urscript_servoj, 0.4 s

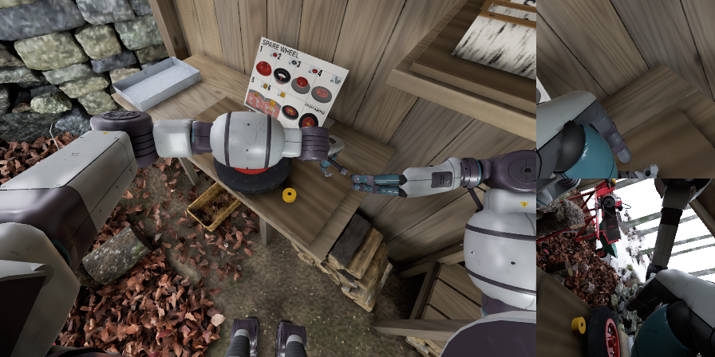R joints 5 31 19 123 -78 92 80, 450 -259 1051, 52 51 -69, -43 85 30, 119, tips 21 -14 152, 30 128 154, 6 129 155. L joints 74 22 -92 105 27 -62 63, 602 -168 914, 9 -5 -100, -84 54 -10, 5, tips 21 -40 153, 24 -76 155, 9 -55 93. Torso joints 559. Base. Head 5 56. Camera 112 6 1527, 55 5 -83, 9 -100 0
servoj([0.0823, 0.5376, 0.3303, 2.1508, -1.3551, 1.5998, 1.4010]) # right
rq_move(0) # right
set_thumb([0.021, -0.014, 0.152]) # right
set_index([0.030, 0.128, 0.154]) # right
set_middle([0.006, 0.129, 0.155]) # right
servoj([1.2941, 0.3818, -1.6136, 1.8351, 0.4672, -1.0777, 1.1057]) # left
rq_move(245) # left
set_thumb([0.021, -0.040, 0.153]) # left
set_index([0.024, -0.076, 0.155]) # left
set_middle([0.009, -0.055, 0.093]) # left
set_torso([0.559])
set_base([0.000, 0.000, 0.0000])
set_head([0.0862, 0.9798])

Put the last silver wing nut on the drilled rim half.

set_index([0.030, 0.129, 0.154]) # right
servoj([1.2850, 0.3810, -1.6153, 1.8313, 0.4614, -1.0722, 1.1063]) # left
set_middle([0.009, -0.054, 0.092]) # left
set_head([0.0832, 0.9793])
